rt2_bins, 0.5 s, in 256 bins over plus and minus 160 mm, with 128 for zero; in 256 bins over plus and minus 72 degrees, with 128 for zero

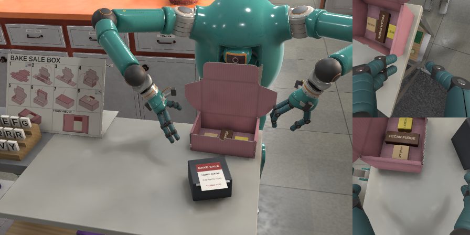R 481 -206 857, -3 57 -82, 100 5 -1, 126, tips 0 -95 132, 12 94 134, -12 94 134. L 510 152 895, -12 -40 -91, -16 91 -38, 52, tips 0 35 146, 12 -33 147, -12 -34 146. Base. Camera 1541 -26 1600, -82 -14 -55, -14 99 -5

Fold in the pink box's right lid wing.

0 128 128 128 128 128 128 0 128 128 128 128 128 128 128 128 128 128 128 128 128 128 128 150 128 128 128 128 128 128 128 128 128 122 181 109
